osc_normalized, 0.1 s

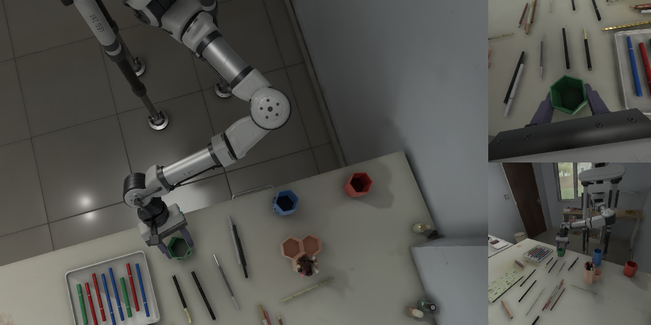R 742 -228 38, 67 4 -74, 5 -100 -1, 53. Camera 832 -70 1258, -17 8 -98, 45 89 -1

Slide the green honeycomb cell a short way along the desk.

[-0.006, 0.003, 0.019, 0.000, 0.000, 0.000, 0.21]
